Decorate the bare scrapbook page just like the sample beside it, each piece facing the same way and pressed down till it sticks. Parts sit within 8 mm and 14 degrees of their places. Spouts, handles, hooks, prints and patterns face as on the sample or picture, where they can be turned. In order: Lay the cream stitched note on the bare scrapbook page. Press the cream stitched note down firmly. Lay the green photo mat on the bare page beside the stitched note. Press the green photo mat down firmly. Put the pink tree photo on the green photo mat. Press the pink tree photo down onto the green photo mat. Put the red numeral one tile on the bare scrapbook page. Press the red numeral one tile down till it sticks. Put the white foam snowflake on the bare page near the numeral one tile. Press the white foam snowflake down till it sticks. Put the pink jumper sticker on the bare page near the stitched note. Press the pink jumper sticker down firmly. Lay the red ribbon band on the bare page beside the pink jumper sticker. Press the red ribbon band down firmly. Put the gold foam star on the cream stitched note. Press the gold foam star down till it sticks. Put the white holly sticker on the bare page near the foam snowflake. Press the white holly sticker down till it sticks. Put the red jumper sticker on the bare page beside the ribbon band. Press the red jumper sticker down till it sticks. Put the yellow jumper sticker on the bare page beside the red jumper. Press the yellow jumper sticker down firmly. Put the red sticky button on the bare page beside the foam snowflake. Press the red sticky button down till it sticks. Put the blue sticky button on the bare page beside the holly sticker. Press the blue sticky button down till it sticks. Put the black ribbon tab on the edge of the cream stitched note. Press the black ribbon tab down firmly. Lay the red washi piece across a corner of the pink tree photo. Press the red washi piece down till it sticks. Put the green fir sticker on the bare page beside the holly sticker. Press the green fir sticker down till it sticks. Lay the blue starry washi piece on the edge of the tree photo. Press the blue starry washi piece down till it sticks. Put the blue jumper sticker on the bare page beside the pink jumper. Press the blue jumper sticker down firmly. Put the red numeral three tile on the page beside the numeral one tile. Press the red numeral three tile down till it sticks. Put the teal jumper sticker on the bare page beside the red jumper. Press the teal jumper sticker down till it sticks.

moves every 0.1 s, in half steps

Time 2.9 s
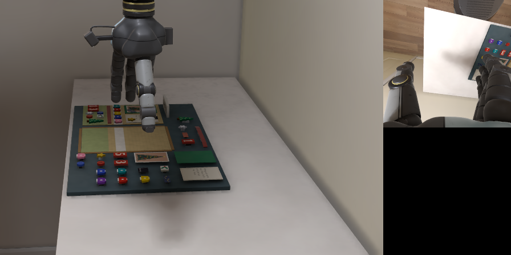C520 R477599545500600500473500596152t500408676i530590678m500590678r470590678e436423554

hold
R503504508t500503500i500497500m500497500r500497500
R509514523t500507500i500493500m500493500r500493500
R519526543500502500500t500510500i500490500m500490500r500490500
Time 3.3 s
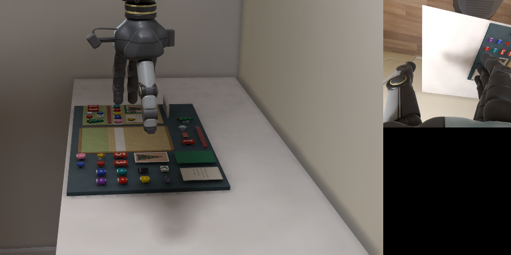C520 R479601548500600500474500596148t500413677i530584679m500584679r470584679e438424555

R527534560500504500500t500510499i500490499m500490499r500490499
R530540568500504500500t500509499i500490499m500490499r500490499
R530542570500504500500t500507500i500490500m500490500r500490500
R530542570t500507500i500490500m500490500r500490500
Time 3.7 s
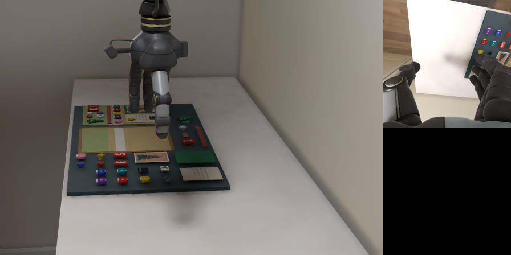C520 R485610562500600500477500597125t500423676i530571678m500571678r470571678e448430565

R532542570500502500500t500507500i500489500m500489500r500489500
R531542572500504500500t500507500i500489500m500489500r500489500
R531542572t500508499i500489500m500489500r500489500
R532542570500504500500t500508499i500489500m500489500r500489500
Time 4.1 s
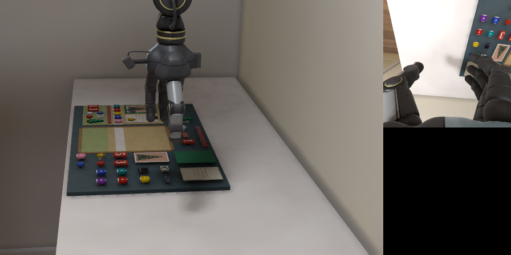C520 R491618576500600500478500598106t500431676i530560678m500560678r470560678e458439577

R530542570502504500500t500509500i500495500m500495500r500495500
R532540570t500509500i500495500m500495500r500495500
R530542570500502498500t500510500i500496500m500496500r500496500
R529542572500504498500t500499500i500499500m500499500r500499500
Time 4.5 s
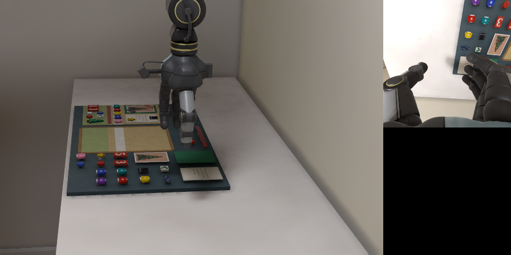C520 R499629593500600501481499598087t500442676i530552678m500552678r470552678e465448589

R531542572500504500500t500502500i500497500m500497500r500497500
R530544568500504500500i500499500m500499500r500499500
R528548566t500505500
R526554564502502498500t500505500
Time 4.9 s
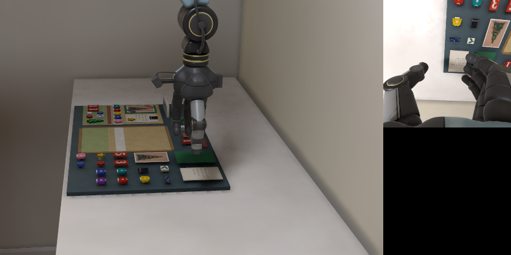C520 R506639609499600501484499599084t500443676i530551678m500551678r470551678e470458601

R527560560502502498500t500505500
R522566549t500502500i500498500m500498500r500498500
R517572540500502498500t500506500i500496500m500496500r500496500e517570542
R511566528t500501500i500499500m500499500r500499500
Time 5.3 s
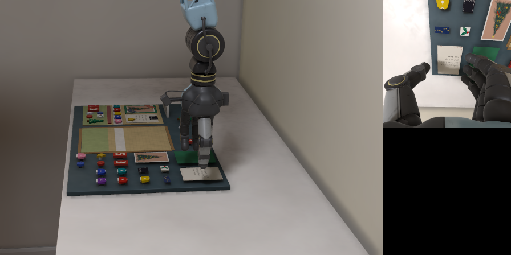C520 R510652618499600502485498599079t500446676i530549678m500549678r470549678e475473610

R504550515500502500500t500501500i500501500m500501500r500501500
R501530504i500502500m500502500r500502500
hold
R500502500
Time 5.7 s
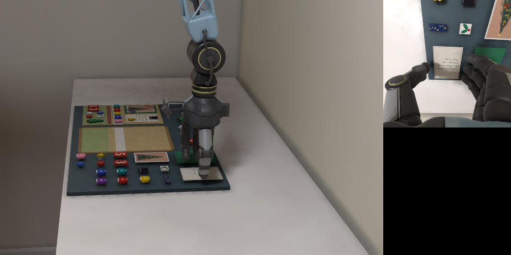C520 R511660620499600501486498599079t500448676i530550678m500550678r470550678e476481612

hold
hold
R502506500
R506518503
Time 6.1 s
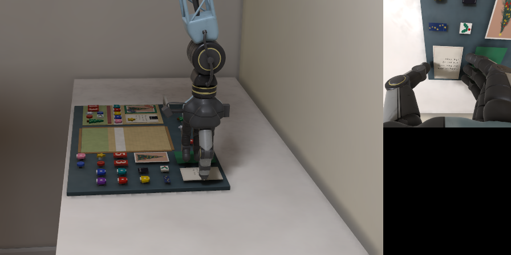C520 R511661620499600502486498599079t500448676i530550678m500550678r470550678e476481612

R507526505
R505526505500500498500
R502522502
R502518500
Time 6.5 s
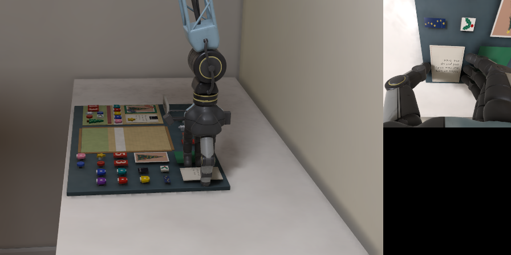C520 R512665621500600501486499599079t500448676i530550678m500550678r470550678e477486612

R502514500
hold
Rt500499500
R500514500
Ri500501500m500501500r500501500
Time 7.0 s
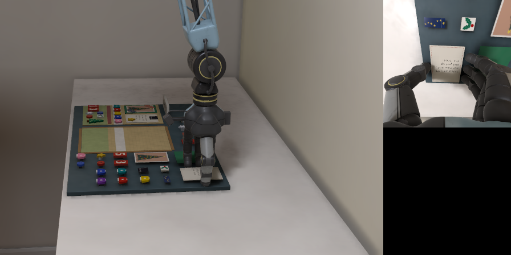C520 R512665621500600501486499599078t500448675i530550678m500550678r470550678e477487613

R500510500t500498501
R500502500t500500501i500500501m500500501r500500501
R500500500t500504500i500496500m500496500r500496500
Rt500502500i500499500m500499500r500499500
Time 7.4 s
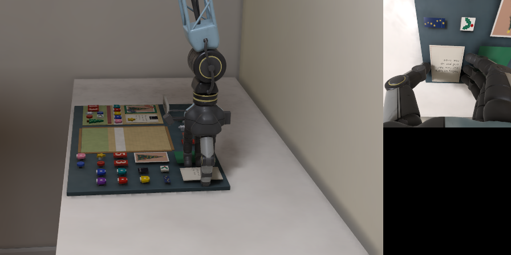C520 R512665621500600501486499599076t500449676i530548678m500548678r470548678e477486613

Rt500505500i500498500m500498500r500498500
Rt500506500i500498500m500498500r500498500
hold
Ri500498500m500498500r500498500
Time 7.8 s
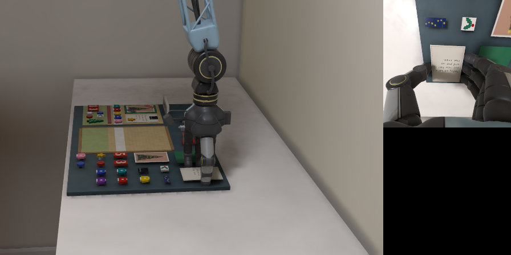C520 R512665621500600501486499599073t500451676i530547678m500547678r470547678e477486613

Rt500505500i500498500m500498500r500498500
Ri500498500m500498500r500498500
Rt500505500i500498500m500498500r500498500
Ri500498500m500498500r500498500
Rt500506500
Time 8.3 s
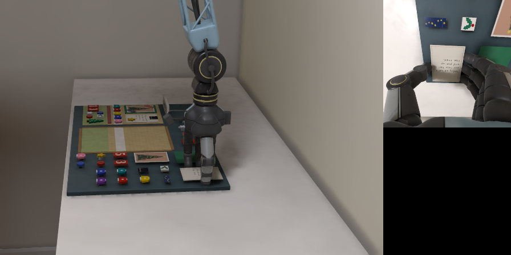C520 R512665621500600501486499599071t500452676i530546678m500546678r470546678e477486613

Rr500498500
Rm500498500
R500500500i500498500
R500498496
R501496492t500505499r500498500
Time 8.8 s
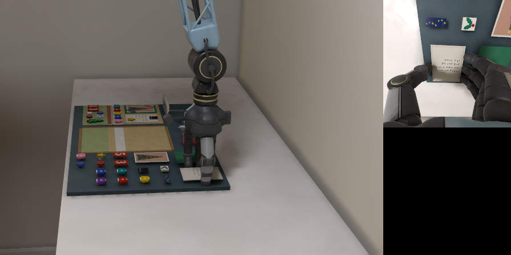C520 R512665620500600501486499599069t500453676i530546678m500546678r470546678e477486612

R501496490
R501490490t500502500
R501480494i500498500m500498500r500498500
R491470511t500497500i500499500m500499500r500499500
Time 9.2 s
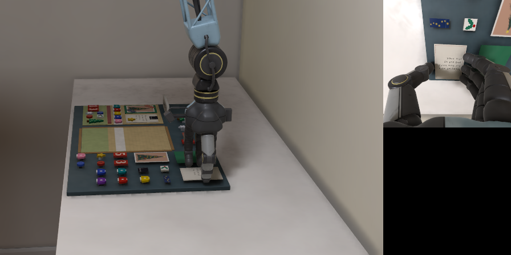C520 R512662619500600502486498599065t500456676i530544678m500544678r470544678e477484610

R473464535
R456472559
R444486576t500499500
R437498585
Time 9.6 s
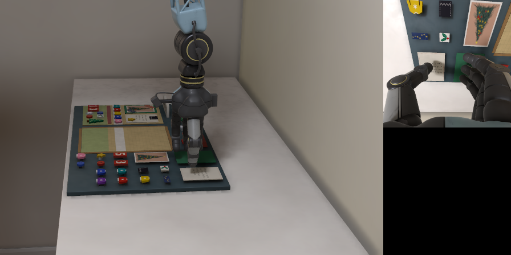C520 R502657633500600502486498599068t500453676i530544678m500544678r470544678e474477621

R437500587
R437500587
R437500587
R437500587
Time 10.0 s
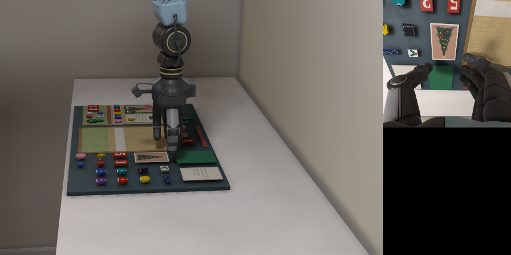C520 R489657652500600502486498599068t500453676i530544678m500544678r470544678e470474640

R437500585
R439502583
R442504579
R452510563
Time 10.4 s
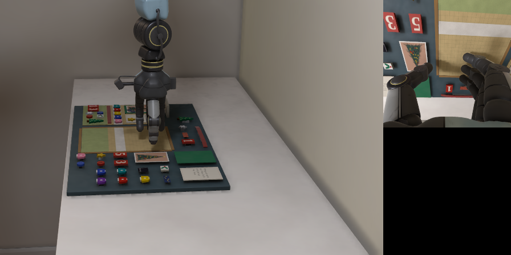C520 R476658670500600502486498599068t500453676i530544678m500544678r470544678e463474658

R469516540
R486514518
R495506505
hold
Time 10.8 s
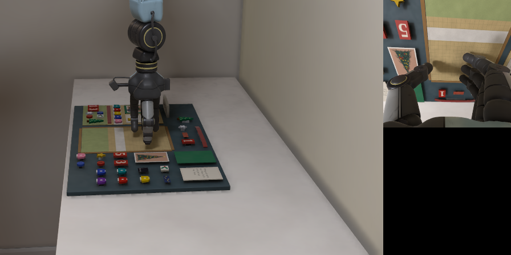C520 R473660673500600502486499599068t500453676i530544678m500544678r470544678e460476664

R500500500
hold
R500496500t500496500i500504500m500504500r500504500
R500488500t500493500i500508500m500507500r500507500
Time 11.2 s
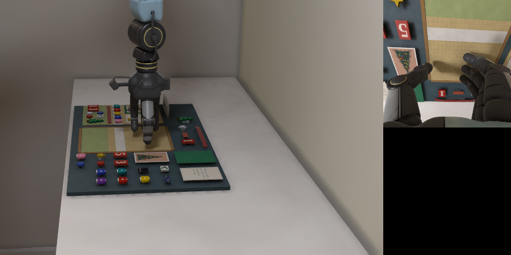C520 R473660674500600502486498599069t500453676i530545678m500545678r470545678e460476664

R500484498t500490500i500510500m500510500r500510500
R500484498t500488500i500511500m500511500r500511500
R500488500t500490500i500509500m500509500r500509500
hold
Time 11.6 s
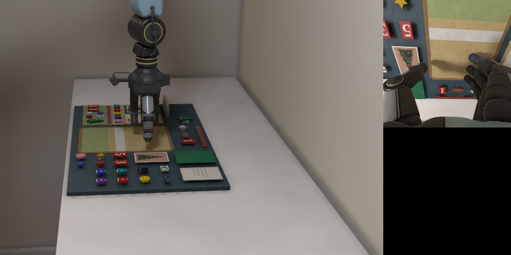C520 R473657673500600502486498599094t500440676i530558678m500558678r470558678e460473663

hold
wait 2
Rt500497501i500505500m500503500r500505500
Rt500491503i500517499m500511502r500517499
Rt500481503i500544492m500521502r500545492
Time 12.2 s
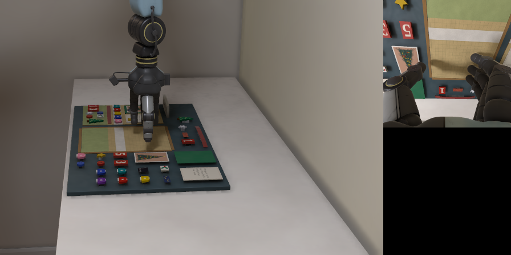C520 R473657674500600502486498599105t500435677i530566678m500563679r470565678e460473663

Rt500472499i500550486m500522500r500550486
Rt500480499i500541483m500519498r500540483
Rt500490498i500521487r500521487
Rt500494498i500512490r500511491
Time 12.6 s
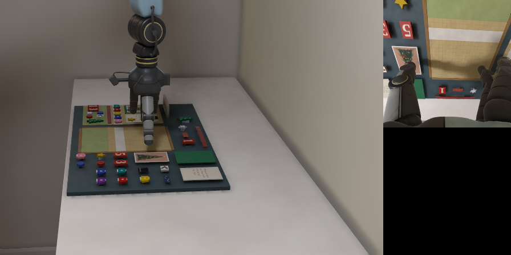C520 R473657674500600502486498599152t500411677i530618662m500589679r470617663e460473663

Rt500497499r500507494
hold
R505500491t500503500m500496500
R515500478t500507500m500493500
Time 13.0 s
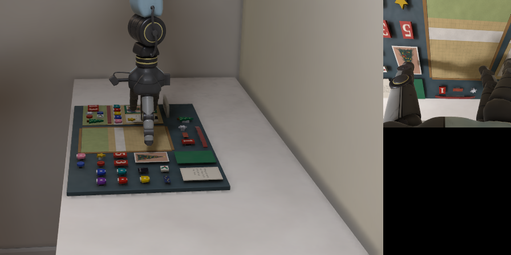C520 R473657673500600502486498599152t500408677i530625657m500589678r470624657e460473663

R524500469t500510500m500490500
R529498463t500510499m500490500
R529498459t500509499m500490500
R529500459t500507499m500490499
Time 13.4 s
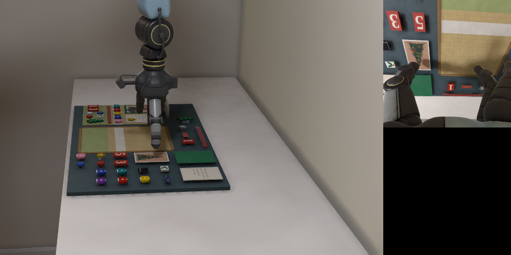C520 R478656666500600502486498599134t500419677i530625656m500577679r470624657e464473655

R529500459t500506499m500490499
R529500459t500506500m500490500
R529498459t500507500m500490500
R529498459t500508500m500489500
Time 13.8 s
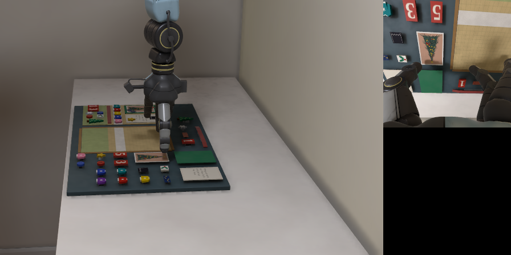C520 R485656656500600502486498599112t500428676i530625656m500563678r470624657e468473646

R529498459t500509500m500488500
R529500461500500502500t500509500m500488500
R529500459t500509500m500488497
R529500459t500509500m500492496e510504469
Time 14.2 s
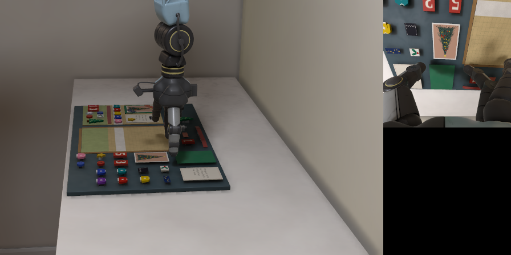C520 R492656647499600502486498599088t500437676i530625656m500548677r470624657e471474636

R527500461t500509500e507502475
R527500461t500509500m500498497e508502469
R529500459t500509499e509504463
R531498458t500510495e509504463
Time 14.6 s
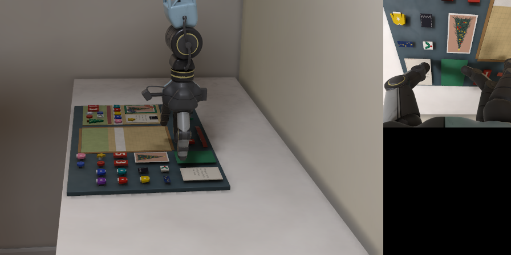C520 R498656639499600502486498599072t500447676i530625656m500543673r470624657e473475629

R529498459t500501500i500499501m500497499e509506463
R529500461t500504501i500497503m500492498r500498503e507504463
R529502461t500503496i500500501m500500499r500501500e506508465
R529502459t500505499i500499501m500498500r500499501e506508465
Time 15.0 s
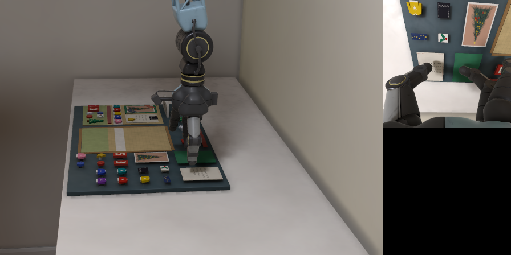C520 R504656630499600502486498599062t500453674i530624658m500538671r470624658e474476621

R529504461t500507498i500495504m500495499r500495505e506510467
R527510461t500500499i500501499m500503501r500501499e506514468
R524518469t500499497r500502498e505520472
R517526478i500508492e506528481
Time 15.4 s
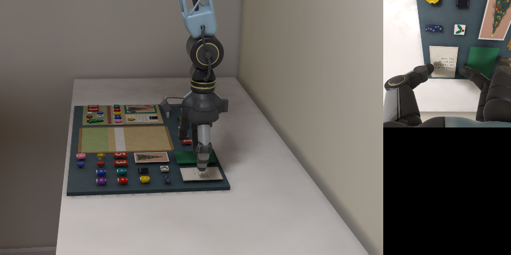C520 R510658622499600502486498599060t500456672i530620661m500540672r470623658e476480614

R507522489i500505496e505526489
R502510496i500504496e502512496
Ri500503497e500502500
Ri500501499
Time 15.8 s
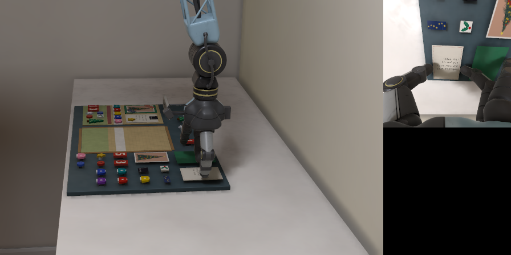C520 R511661620499600502486498599064t500455670i530625657m500542672r470624657e476483612

hold
R500506500
R500514500498500500500
R500520500
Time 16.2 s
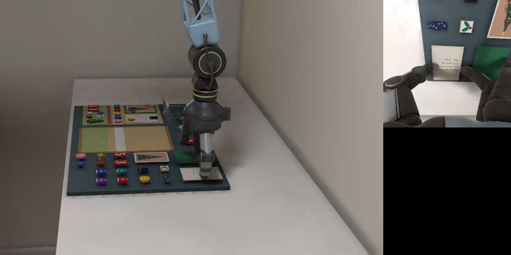C520 R511663620499600501486499599064t500455670i530625657m500542672r470624657e476484613

R500522500
R500516500
hold
Rt500501499
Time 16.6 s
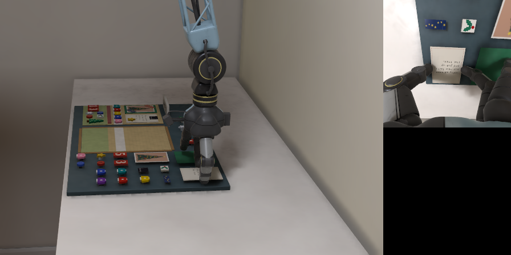C520 R511666620499600501486499599065t500455670i530625657m500543672r470624657e477487614

Rt500504499i500498502m500496499r500498502
Ri500494505m500495499r500494505
R498500500i500493506r500493506
Ri500494505r500492506
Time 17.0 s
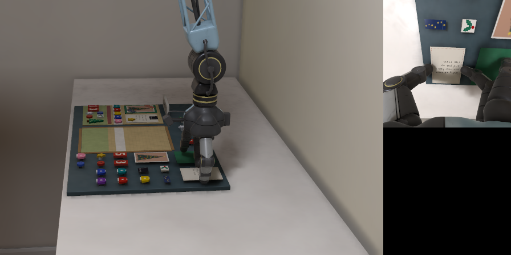C520 R511666620499600501486499599063t500455669i530621660m500542672r470621660e477487614

R500498500t500504499i500493505r500492506
R500498500r500492506
R500498500i500495504r500493505
R500498500i500494504
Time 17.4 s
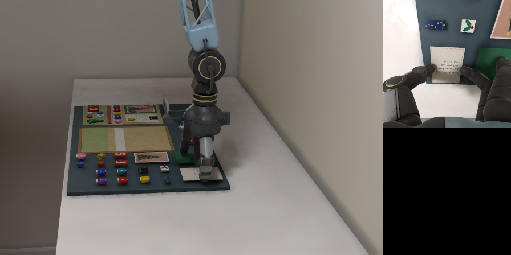C520 R511665621499600501486499599057t500459668i530613666m500539671r470611668e477486614

Ri500496503m500498499
Ri500499500
Ri500499500
Rt500500499
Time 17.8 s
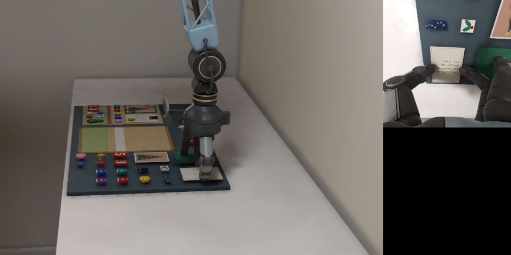C520 R511665621499600501486499599056t500459668i530609669m500539671r470609669e477486614

Ri500498501m500498499
R500498498t500501499i500497502m500496499r500498501
R500494498t500502499i500496503r500496502
R500494498i500495503r500495503
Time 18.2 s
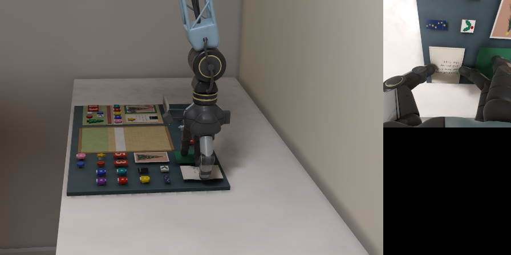C520 R512664620499600501486499599053t500460667i530606671m500537670r470606671e477486614

R500494500i500495503m500497499r500495503
R500494502r500496502
R500494500t500501499i500497501r500497501
R498494500i500498501m500498499r500498501
